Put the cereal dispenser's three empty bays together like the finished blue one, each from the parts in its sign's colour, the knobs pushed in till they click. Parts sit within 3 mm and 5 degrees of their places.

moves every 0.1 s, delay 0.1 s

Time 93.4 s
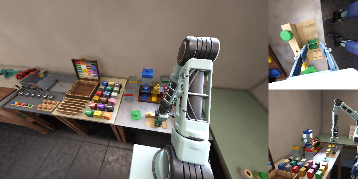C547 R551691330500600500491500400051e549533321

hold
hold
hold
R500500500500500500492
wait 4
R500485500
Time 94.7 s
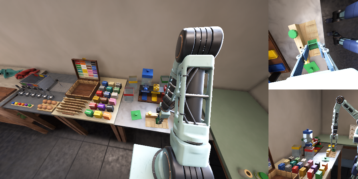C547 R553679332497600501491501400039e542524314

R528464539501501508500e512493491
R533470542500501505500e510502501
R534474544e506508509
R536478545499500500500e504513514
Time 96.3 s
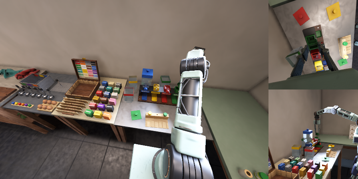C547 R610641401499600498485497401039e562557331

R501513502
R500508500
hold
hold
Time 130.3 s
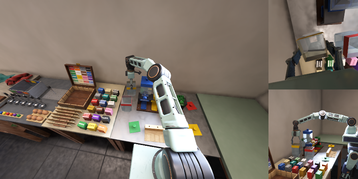C547 R493658417500600502503502400093e530568339

R517448509503504501500
R524448511504505500500
R530449511505505500500
R534451509505505500500
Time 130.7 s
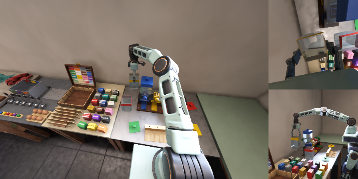C547 R503635421500600508496508400093e537556335

R539454505505505500500
R542458501505504499500e522468482
R545461496505503497500
R547464491504502496500
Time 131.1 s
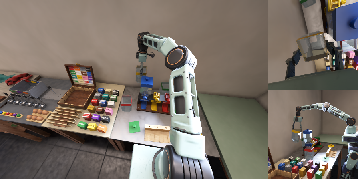C547 R521616422502599516490516402093e547543328

R549467487503501496500
R550471483502500495500
R549477478501500494500
R546482474499500494500
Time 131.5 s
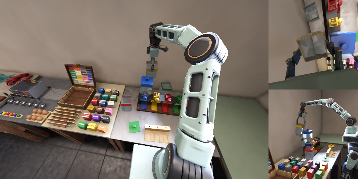C548 R541605416509598520491520403093e555533319

R536491470496501495500
R526500466494501497500
R513512460492502502500
R504520455491503507500
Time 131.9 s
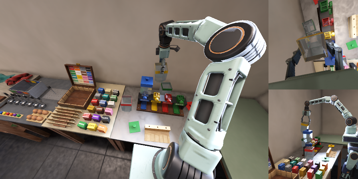C547 R555603402514598514491515402093e562524308

R497525459491504509500
R494527467492504508500e516501492
R494526479495502506500e515505498
R497522490498501503500e510506501
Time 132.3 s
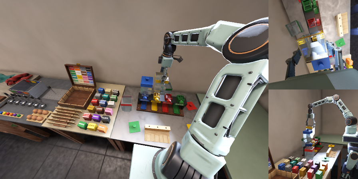C547 R553614385502600502484502401093e568521301

R499518496e505506504
R500514500e502505505
R500508500
hold
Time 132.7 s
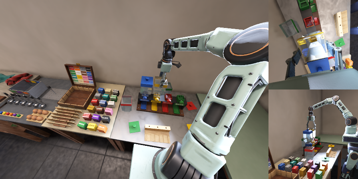C548 R553622384501600501484501401093e571524302

R500498500500500500500
hold
hold
hold
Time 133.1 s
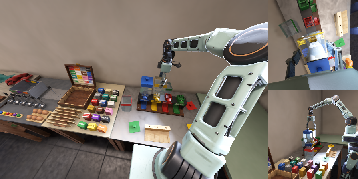C547 R553622384501600501484501401093e571524302

R500500500
R500502500
R500503499500500501500
R500503499
R501503500
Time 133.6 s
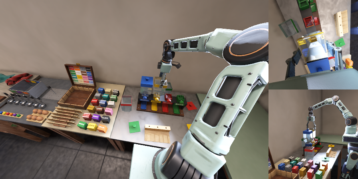C547 R553623384500600501484501401093e572524302

R500504500
R500504500
R500499500
hold
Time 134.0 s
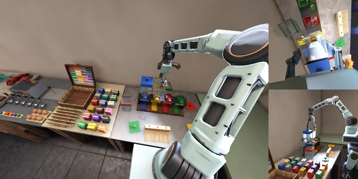C547 R553624384500600501484501401093e572525303

hold
R500500499
hold
R500499500
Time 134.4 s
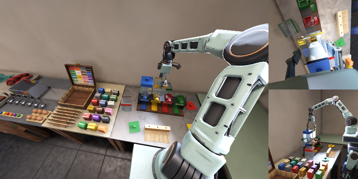C547 R553624384500600501484501401093e572525303

hold
R499497499
R500495499
R500495500
